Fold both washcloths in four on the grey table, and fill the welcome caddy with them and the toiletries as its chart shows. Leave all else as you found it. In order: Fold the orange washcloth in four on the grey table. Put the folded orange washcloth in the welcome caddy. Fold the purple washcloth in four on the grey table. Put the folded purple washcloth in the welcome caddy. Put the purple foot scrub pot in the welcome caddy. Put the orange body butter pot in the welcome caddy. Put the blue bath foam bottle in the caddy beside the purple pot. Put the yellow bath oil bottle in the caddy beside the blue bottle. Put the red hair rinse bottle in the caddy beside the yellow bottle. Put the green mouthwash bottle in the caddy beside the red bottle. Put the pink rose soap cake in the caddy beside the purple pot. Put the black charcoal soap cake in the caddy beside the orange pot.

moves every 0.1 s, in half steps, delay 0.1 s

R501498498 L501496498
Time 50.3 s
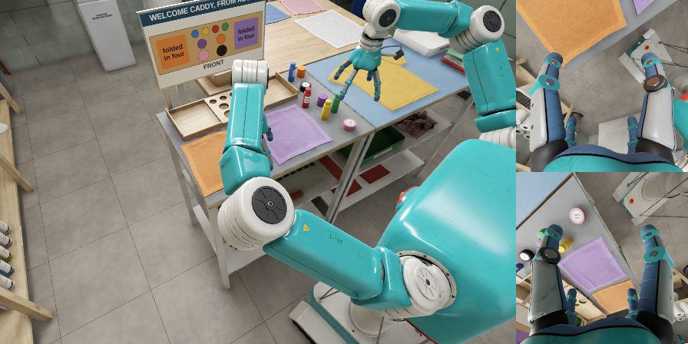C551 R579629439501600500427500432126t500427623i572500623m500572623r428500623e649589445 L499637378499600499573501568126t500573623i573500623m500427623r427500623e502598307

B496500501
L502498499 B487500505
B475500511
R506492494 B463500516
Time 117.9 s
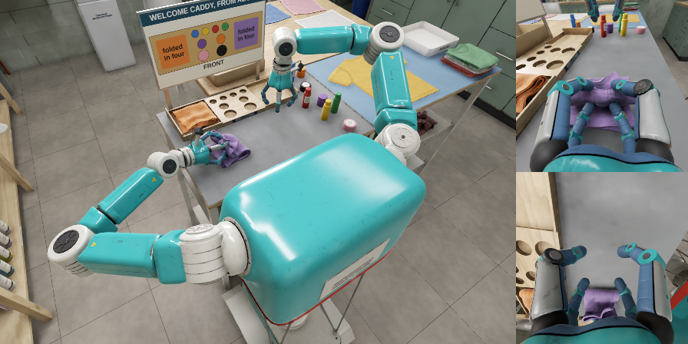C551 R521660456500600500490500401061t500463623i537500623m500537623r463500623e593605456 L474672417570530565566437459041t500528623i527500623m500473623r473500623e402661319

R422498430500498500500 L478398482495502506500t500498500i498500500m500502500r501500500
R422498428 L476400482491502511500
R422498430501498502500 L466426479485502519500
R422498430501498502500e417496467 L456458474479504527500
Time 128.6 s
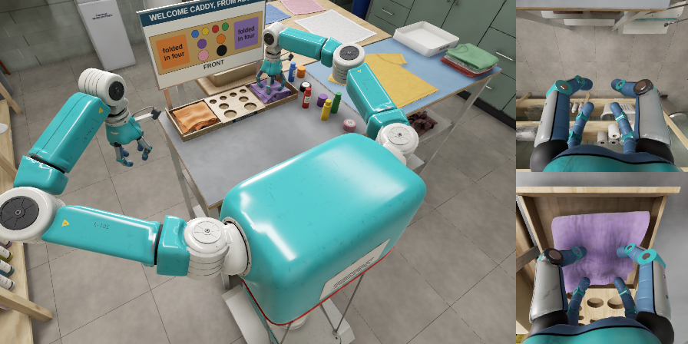C551 R519676505500600500477500403059t500463623i536500623m500536623r464500623e575622458 L421648383500600499597500475040t500527623i527500623m500473623r473500623e402618317

R501472498t500501500
R508448498501500502500
R523428493501500504500
R543422489500500506500e556454500
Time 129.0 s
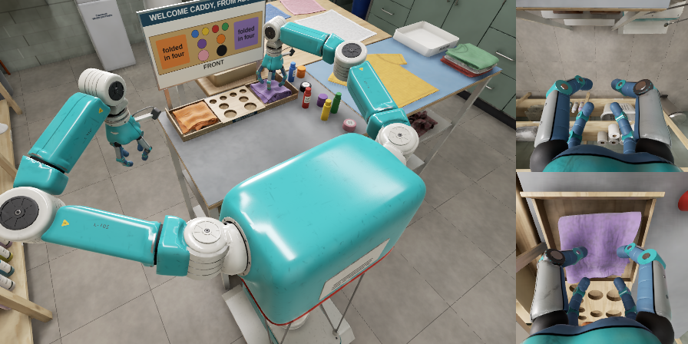C551 R520671505500600500477500403058t500464623i536500623m500536623r464500623e575620458 L421648383500600499597500475040t500527623i527500623m500473623r473500623e402618317

R568436483500500508500
R587460478503500510500
R597480477504500513500
R599492476502500514500
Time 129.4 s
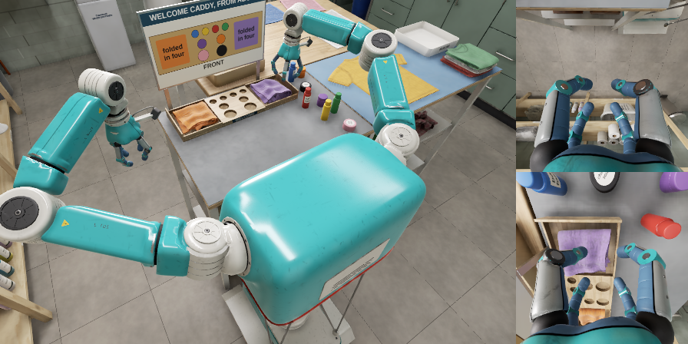C551 R535658501493600502477501403058t500464623i536500623m500536623r464500623e594612458 L421648383500600499597500475040t500527623i527500623m500473623r473500623e402618317

R599498474502500514500
R599498474502500512500
R599500474502500512500e608498457
R595506475504500511500
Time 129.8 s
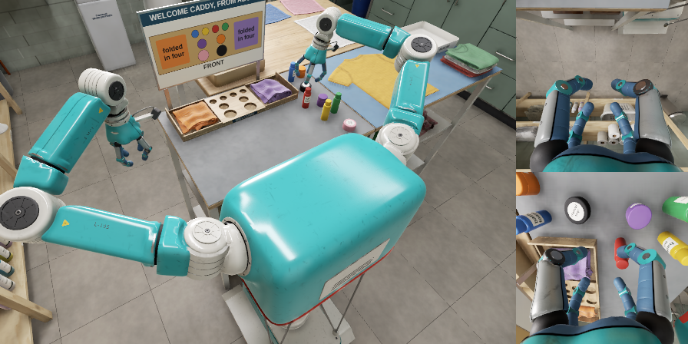C551 R556658496483598504476500403058t500464623i536500623m500536623r464500623e621612453 L421648383500600499597500475040t500527623i527500623m500473623r473500623e402618317

R580524480503500510500
R559544486500500508500
R533552492
R513544496
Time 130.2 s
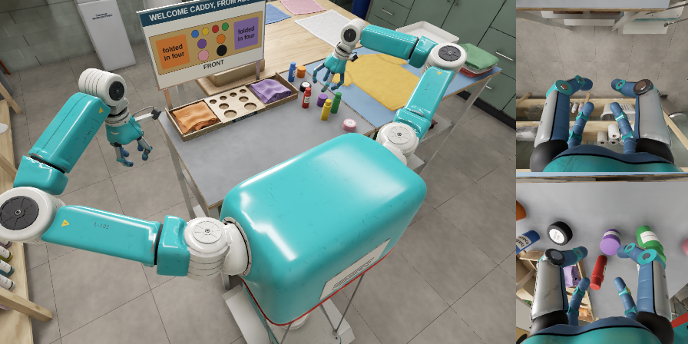C551 R571664492476597506476500403058t500464623i536500623m500536623r464500623e639613444 L421648383500600499597500475040t500527623i527500623m500473623r473500623e401617317

R504524499
hold
hold
R501500498t500501500
R505516496t500505500i496500500m500496500r504500500
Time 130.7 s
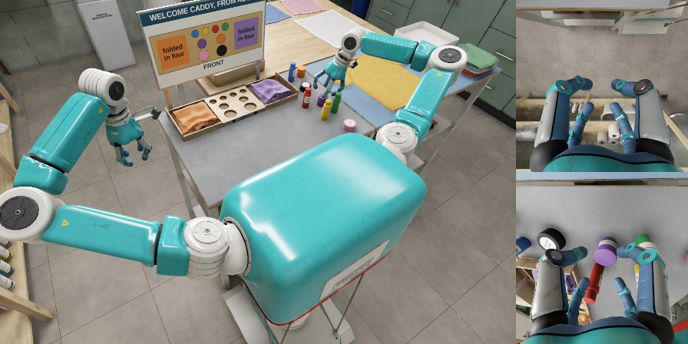C551 R572670492476597506476500403058t500464623i536500623m500536623r464500623e641615443 L421648383500600499597500475040t500527623i527500623m500473623r473500623e402617317

R508534498
R508542498t500505500i496500500m500496500r504500500
R504538499t500505500i496500500m500496500r504500500
R500522500t500505500i496500500m500496500r504500500
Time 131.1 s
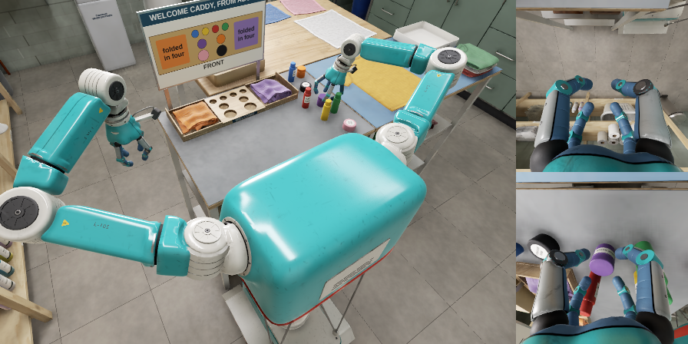C551 R573677492476597506476500403049t500469623i533500623m500532623r467500623e642616443 L421648383500600500597500475040t500527623i527500623m500473623r473500623e402617317

R500504500t500505500i496500500m500496500r504500500
Rt500505500i496500500m500496500r504500500
R501496498t500505500i496500500m500496500r504500500
Rt500505500i496500500m500496500r504500500
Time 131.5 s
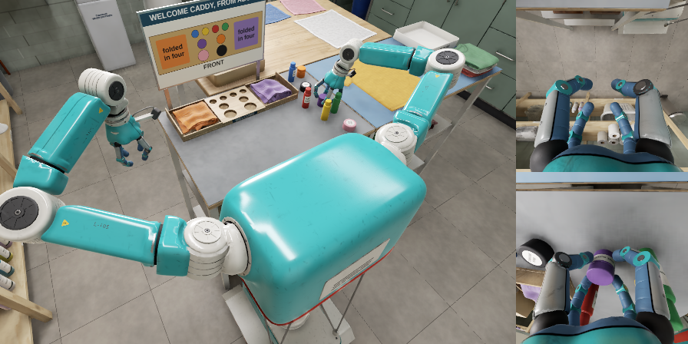C551 R573680492476597506476500403040t500475623i529500623m500528623r471500623e642617444 L421648383500600499597500475040t500527623i527500623m500473623r473500623e402617317

Rt500503500i496500500m500496500r504500500
Rt500499500i496500500m500501500r499500500
R500494500i496500501
R500472500i496500501
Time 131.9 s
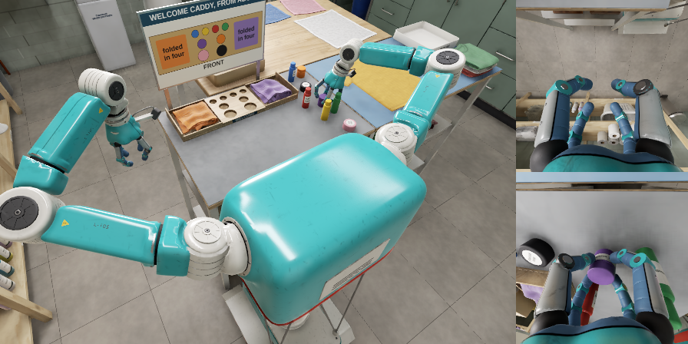C551 R573680492476597506476500403036t500477624i524500623m500527623r473500623e642617444 L421648383500600500597500475040t500527623i527500623m500473623r473500623e402617317

R499444498t500505498i496500498m500494498r506500498
R499414496t500509497i491500495m500487496r513500496
R491398497t500512495i486500493m500483494r517500494e491474497
R461408495t500500502i500500502m500501502r499500502e472474511
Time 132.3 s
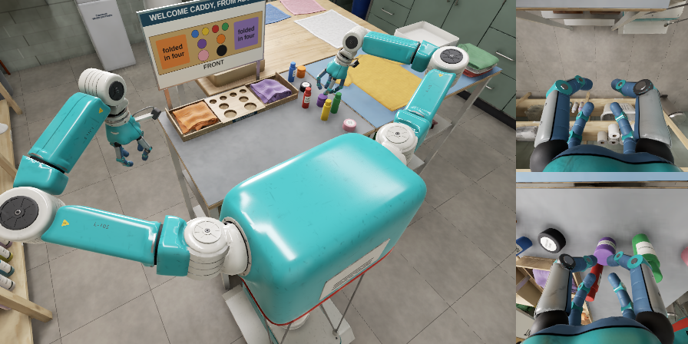C551 R573669492476597506476500403027t500482622i518500622m500522622r478500622e642615443 L421648383500600499597500475040t500527623i527500623m500473623r473500623e402617317

R428430491t500499503i502500504m500502504r498500504e450478528
R404460487499498498500t500499503i502500504m500502504r498500504
R393484487t500504501i497500501m500497501r503500501
R390496488t500505500i495500500m500494500r506500500
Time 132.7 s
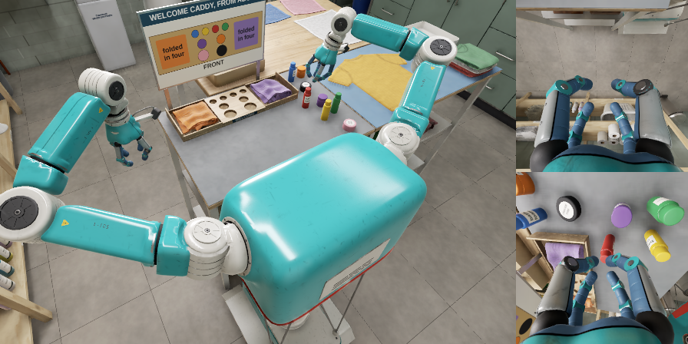C551 R557654490477597505477500403020t500485623i516500623m500518624r481500624e632610448 L421648383500600500597500475040t500527623i527500623m500473623r473500623e402617317

R390498488t500506500i494500500m500494500r506500500
R391498485500500500500t500506500i495500500m500494500r506500500e408490526
R391498485t500506500i494500500m500494500r506500500
R391496485499500498500t500506499i494500499m500493499r506500499
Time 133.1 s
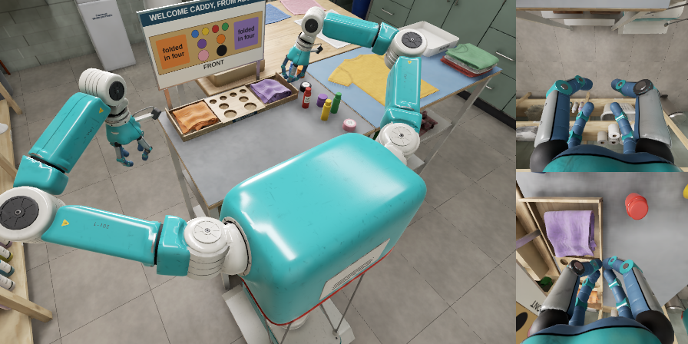C551 R536654488477597505477500403008t500491624i510500624m500513624r487500624e613609455 L421648383500600499597500475040t500527623i527500623m500473623r473500623e402617317

R391498485t500505499i494500499m500493499r507500499
R389498486i494500499m500494499r506500499
R389496486502502499500m500495499r507500499e391498492
R391496485t500506497i491500495m500493496r508500496e387502484
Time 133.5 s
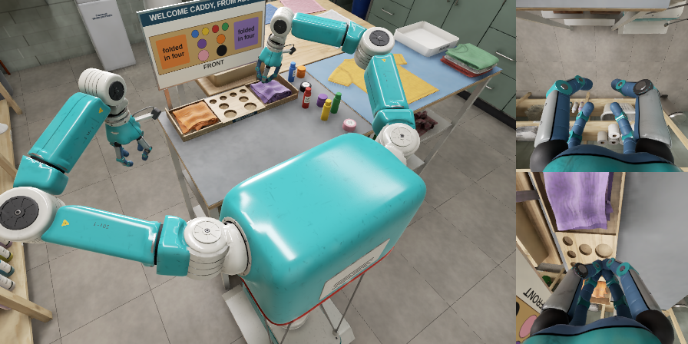C551 R509654485478598505477500403000t500494625i508500625m500508624r491500625e591609457 L421648383500600499597500475040t500527623i527500623m500473623r473500623e402618317

R391496485500500500500t500507497i490500495m500492496e384508475
R393502487m500492496e381514465
R398508487502500499500
R419528489502500499500i492500495m500493496
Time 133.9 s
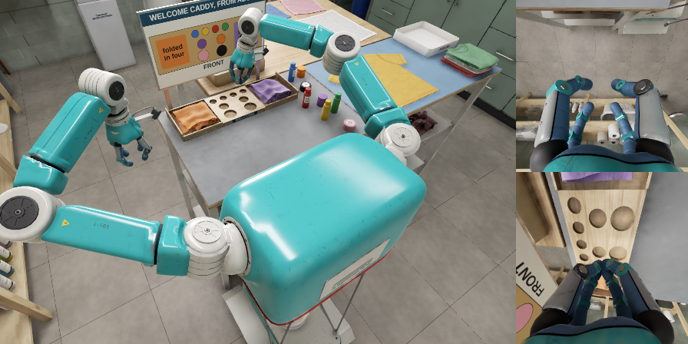C551 R485655482479598505477500403000t500495625i507500625m500507624r492500624e565611452 L421648383500600499597500475040t500527623i527500623m500473623r473500623e402617317

R441546493t500506496
R468556499
R487554498i492500496
R498552499500500500500
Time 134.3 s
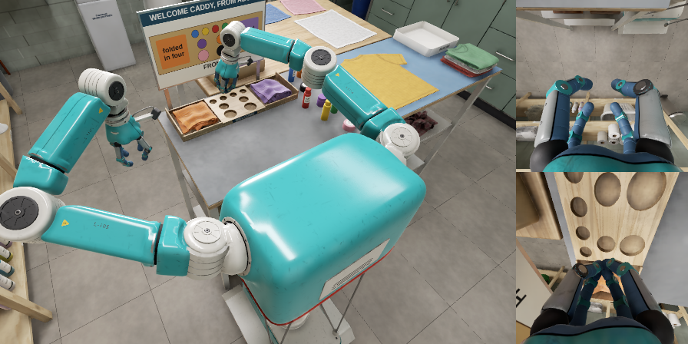C551 R474665481480598505477500403000t500495624i508500624m500507624r492500624e549618445 L421648383500600499597500475040t500527623i527500623m500473623r473500623e402618317

R500544500t500505497
R499526498
R501506498
Rr506500496
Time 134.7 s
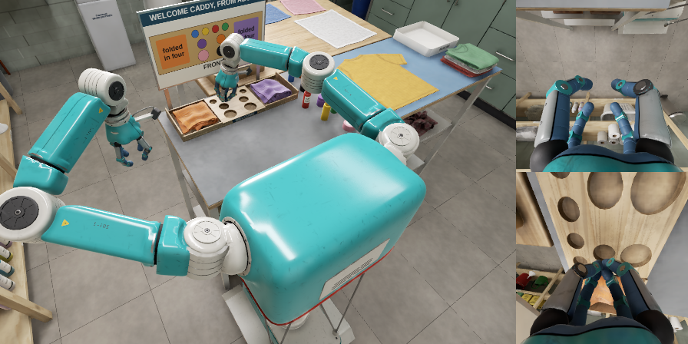C551 R474673481480598505477500403000t500494624i508500624m500507624r492500624e549623447 L421648383500600499597500475040t500527623i527500623m500473623r473500623e402618317

Ri493500496
R502492499t500505497
R504470499t500496499i502500499m500502499r498500499
R510446499t500480501i518500501m500518501r482500501
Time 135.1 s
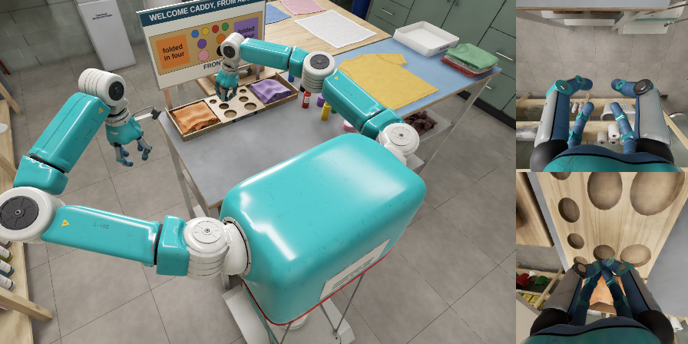C551 R474672481480598505477500403000t500494624i508500624m500507624r492500624e550623447 L421648383500600499597500475040t500527623i527500623m500473623r473500623e402618317

R536430502t500472500i529500500m500528500r473500500e540456513
R564430505t500475499i526500499m500526500r475500500e573446528
R591452510501500502500r485500499
R603480510i507500499
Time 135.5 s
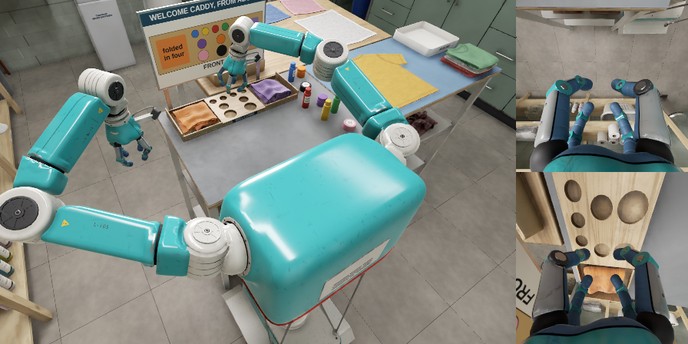C551 R484659482479598505477500403051t500466623i533500624m500531624r468500624e558615450 L421648383500600499597500475040t500527623i527500623m500473623r473500623e402618317

R610494510t500499500i502500500
R610496510m500501500e615488521
R609496508501500502500e610488512
R609498508e608494505
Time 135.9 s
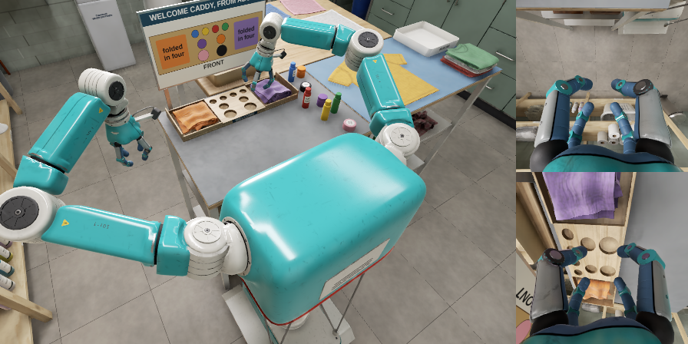C551 R507658485478597506477501403059t500464623i537500623m500536623r464500623e583611457 L421648383500600499597500475040t500527623i527500623m500473623r473500623e402618317

R610498510i499500500r501500500e604498498
R610498512
R610496510
R610496510501500502500
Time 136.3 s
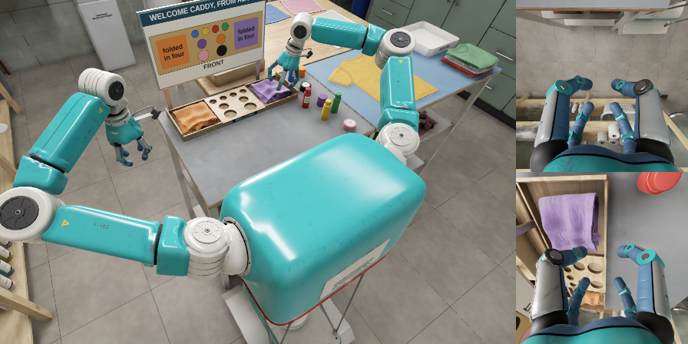C551 R530658487478597506477501403059t500464623i536500623m500536623r464500623e606610457 L421648383500600499597500475040t500527623i527500623m500473623r473500623e402618317

R610498510
R610498510
R610498510e580500461
R608502511500500500500
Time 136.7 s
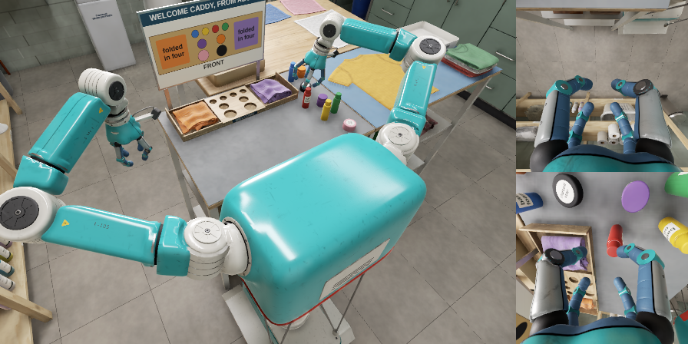C551 R554658490476597506477501403059t500464623i536500623m500536623r464500623e626612451 L421648383500600499597500475040t500527623i527500623m500473623r473500623e402618317

R595518511
R576540508
R545552505500500500500
R519550500
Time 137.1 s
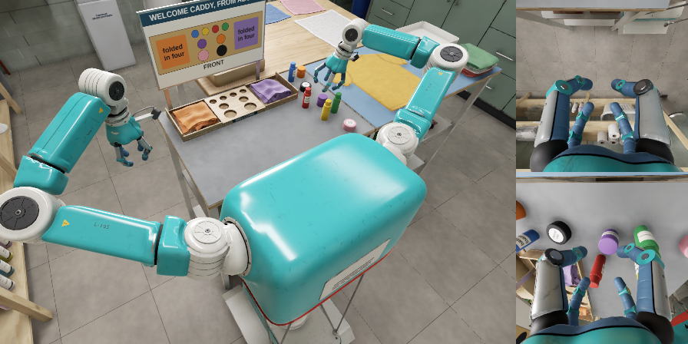C551 R571663492476597506477500403059t500464623i536500623m500536623r464500623e640613443 L421648383500600499597500475040t500527623i527500623m500473623r473500623e402618317

R506530498
hold
R500498500
hold
R499500498t500504500i495500500m500495500r504500500
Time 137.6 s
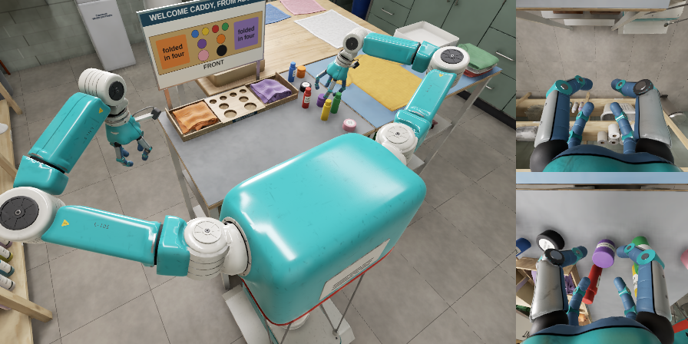C551 R574670492476597506477500403059t500464623i536500623m500536623r464500623e642615442 L421648383500600500597500475040t500527623i527500623m500473623r473500623e402618317

R493516496t500505500i494500500m500494500r505500500
R486532496t500505500i494500500m500494500r505500500
R491540497t500505500i494500500m500494500r505500500
R498538499t500505500i494500500m500494500r505500500
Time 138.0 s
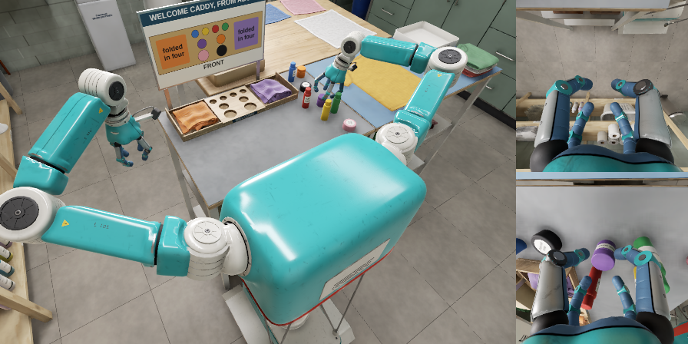C551 R572674491476597506477500403049t500468623i531500623m500531623r469500623e641616443 L421648383500600500597500475040t500527623i527500623m500473623r473500623e402618317

R499524498t500505500i494500500m500494500r505500500
R499506498t500505500i494500500m500494500r505500500
Rt500505500i494500500m500494500r505500500
Rt500501500i499500500m500494500r501500500
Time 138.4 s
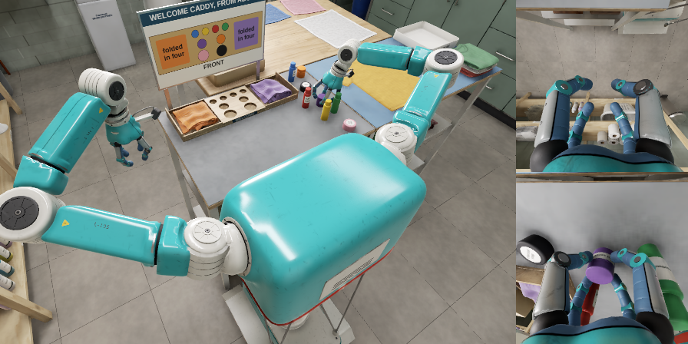C551 R572680491476597506476500403038t500474623i525500624m500525624r473500623e641617444 L421648383500600499597500475040t500527623i527500623m500473623r473500623e402618317

R502498499t500503499i494500498m500495498r505500498
Rt500507497i488500495m500489495r511500496
Rt500512495i482500492m500484492r517500493
Rt500512495i482500492m500484492r517500493
Rr517500493
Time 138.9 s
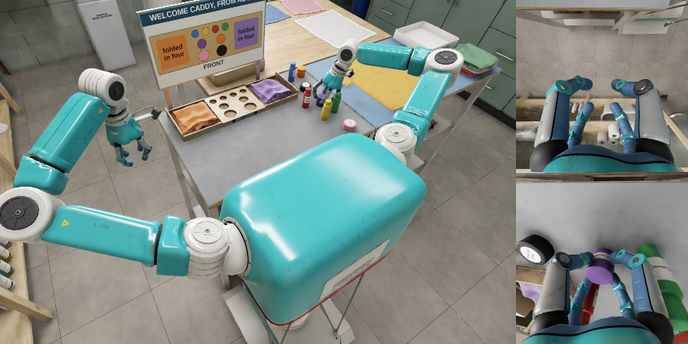C551 R572680491476597506477500403033t500476623i523500623m500522623r475500623e641617444 L421648383500600499597500475040t500527623i527500623m500473623r473500623e402618317

R499492498
R499472498
R502446499
R502418499e500476492
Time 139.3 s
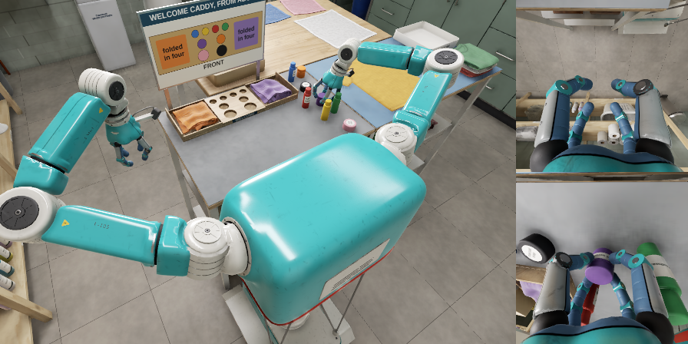C551 R572678491476597506477500403032t500476623i522500623m500521623r475500623e641617444 L421648383500600499597500475040t500527623i527500623m500473623r473500623e402618317

R498400499
R477404494
R451424492
R422456490
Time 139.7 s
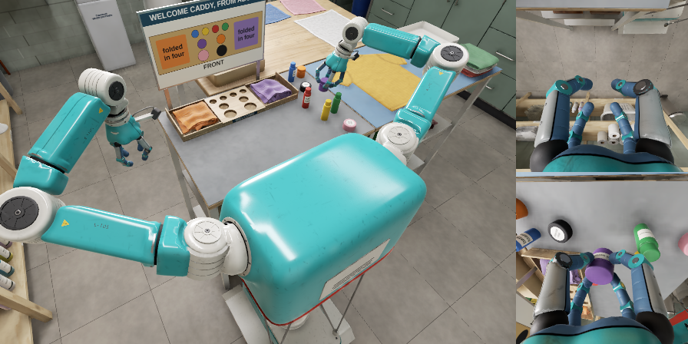C551 R570660491476597506476500403032t500476623i522500623m500521623r475500623e639612444 L421648383500600500597500475040t500527623i527500623m500473623r473500623e402618317

R402482488
R393496487499500498500e421488537
R394498488e418486531
R393498487i483499492r517499493
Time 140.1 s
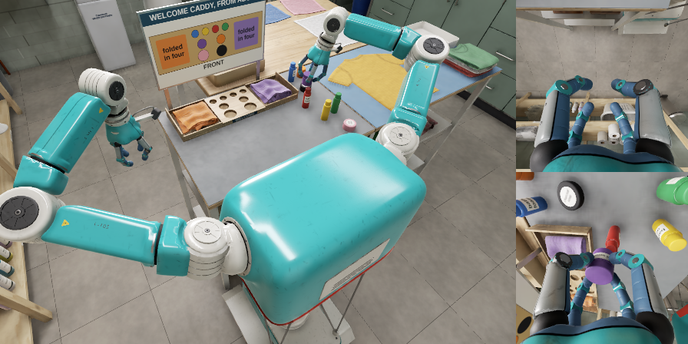C551 R550654489477597506476500403032t500476623i522500623m500521623r475500623e625610451 L421648383500600499597500475040t500527623i527500623m500473623r473500623e402618317

R395498486500500500500i483499492r517499493
R395496486i484499492m499485493r517499493
R393496487500500500500i484499492m499485493r517499493
R393496487499500498500i484498493m499485493r517498493e397494504
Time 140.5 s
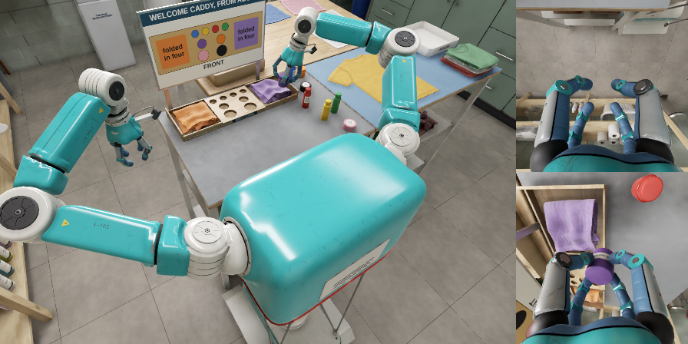C551 R527654487477597506476500403032t500476623i522500623m500521623r475500623e606609456 L421648383500600499597500475040t500527623i527500623m500473623r473500623e402618317

R395498486i484498493m499485493r517498493
R395496486i484498493m499485493r517498493
R396498488i484498493m499485493r517498493
R396498488500500500500i484498493m499485493r517498493
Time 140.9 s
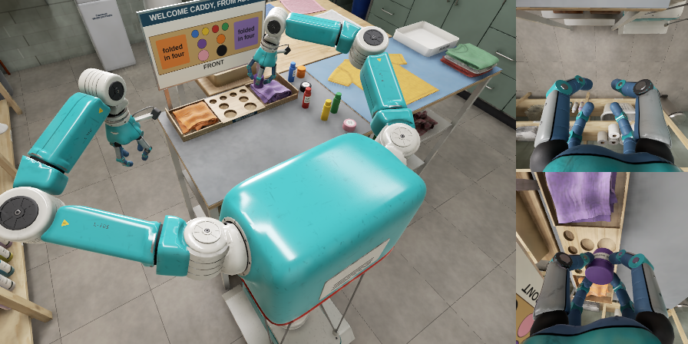C551 R504654484479598505477500403032t500476623i522500623m500521623r475500623e583609456 L421648383500600500597500475040t500527623i527500623m500473623r473500623e402617317

R395498486i484498493m499485493r517498493
R402504486502500499500i484498493m499485493r517498493
R413512489502500499500i484498493m499485493r517498493
R444528494i484498493m499485493r517498493
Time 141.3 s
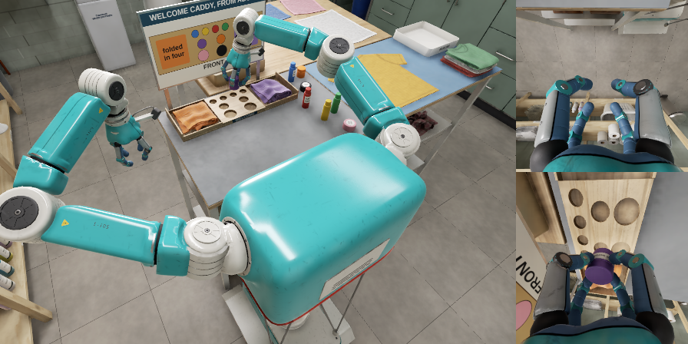C551 R484655482479598505477500403032t500476623i522500623m500521623r475500623e558613449 L421648383500600499597500475040t500527623i527500623m500473623r473500623e402617317

R474544497i484498493m499485493r517498493
R496552501t500512495i484498493m499485493r517498493e500520508
R502552499i484498493m499485494r517498493
R502546499i484497493m499485494r517497493
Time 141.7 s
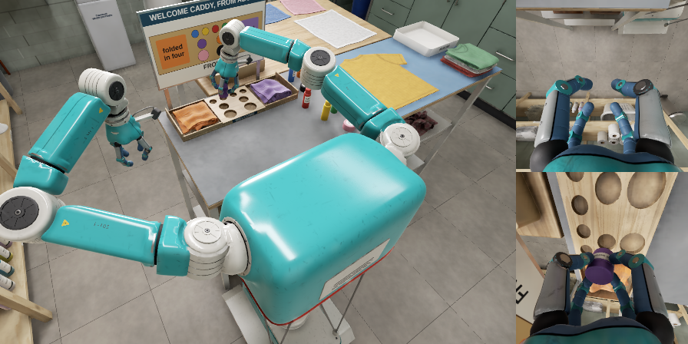C551 R474664481480598505477500403032t500476623i522500623m500521623r475500623e548619445 L421648383500600499597500475040t500527623i527500623m500473623r473500623e402618317

R501540498i484497493m499485493r517497493
R501524498i484497493m499485493r517497493
R499508498i484497493m499485493r517497493
Ri484497493m499485493r517497493
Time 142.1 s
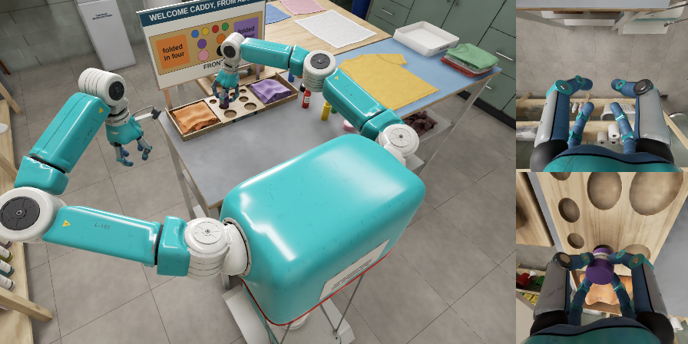C551 R474673481479598505477500403032t500476623i522500623m500522623r475500623e550622447 L421648383500600500597500475040t500527623i527500623m500473623r473500623e402618317

Ri484497493m499485493r517497493
Ri484497494m499485494r517497493
R499500498i484497494m499485494r517497493
R499504498i484497493m499485494r517497493
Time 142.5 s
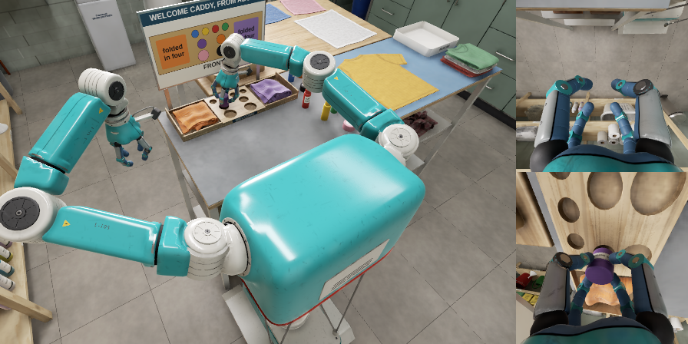C551 R474673481479598505477500403032t500476623i522500623m500522623r475500623e550623447 L421648383500600499597500475040t500527623i527500623m500473623r473500623e402618317

R499508498i484497493m499485494r517497493
R501508498i484497493m499485494r517497493
R501508498i484497493m499485493r517497493
R502508499i484497493m499485493r517497493
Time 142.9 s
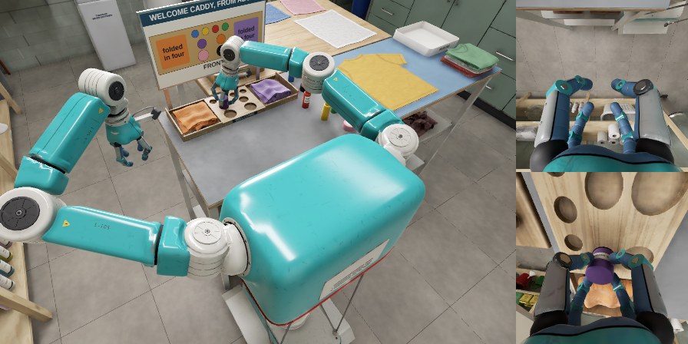C551 R474676481479598505477500403032t500476623i522500623m500522623r475500623e550624447 L421648383500600499597500475040t500527623i527500623m500473623r473500623e402618317

R500508500i484497493m499485494r517497493
R499506498i484497493m499486494r517497493
R501506498i484497493m498486494r517497493
R502506499i484497493m498485494r517497493
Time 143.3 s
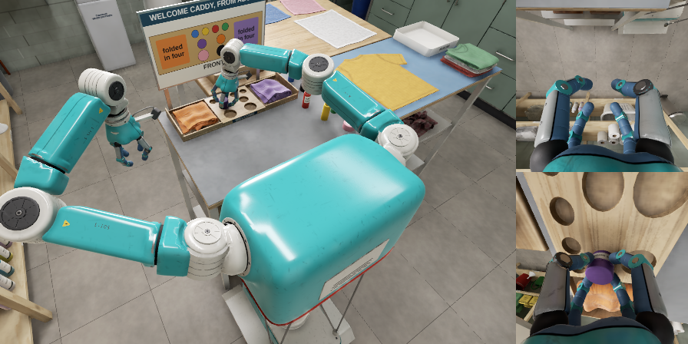C551 R473678481479598505477500403032t500476623i522500623m500522623r475500623e550625447 L421648383500600499597500475040t500527623i527500623m500473623r473500623e402618317

R502504499i484497493m498485494r517497493
Rt500512495i484497493m498485494r517497493
R502498499i484497493m498486494r517497493
Ri484497493m498486494r517497493
Ri484497493m498486494r517497493
